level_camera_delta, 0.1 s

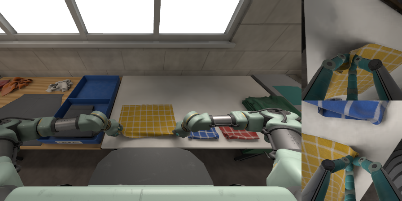R 176 640 279, -10 97 21, -31 17 -94, 0, tips 0 -5 146, 2 10 147, -9 -2 148. L -211 638 292, 18 95 24, -79 -1 62, 0, tips 0 6 147, 7 -5 149, -6 -2 148. Base. Head 0 49. Camera 1502, 0 75 66, 100 0 0

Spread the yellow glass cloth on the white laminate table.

R500512496499500498542t500526482i469474469m537485468 L501512498497499508543t500472481i463522467m535518468 B500500500
